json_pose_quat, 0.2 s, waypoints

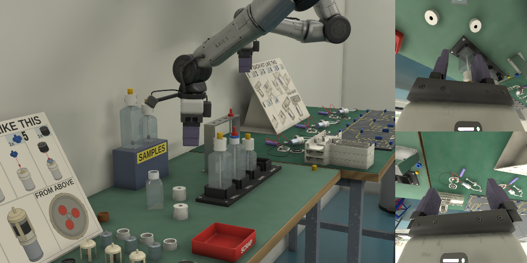R 196 -193 282, 0 0 -100, 0 -100 0, 94. L 289 455 172, 5 0 -100, 19 -98 1, 48. Base. Camera 65 1759 479, 15 -96 -21, -99 -15 -2
{"right": {"position": [0.196, -0.193, 0.282], "rotation": [0.000, -1.000, 0.000, 0.000], "gripper": 0.094}, "left": {"position": [0.289, 0.455, 0.172], "rotation": [0.001, 0.995, 0.094, 0.024], "gripper": 0.048}, "base": [0.000, 0.000, 0.000]}

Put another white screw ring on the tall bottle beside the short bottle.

{"left": {"position": [0.292, 0.512, 0.144], "rotation": [-0.011, 0.961, 0.274, 0.034]}}
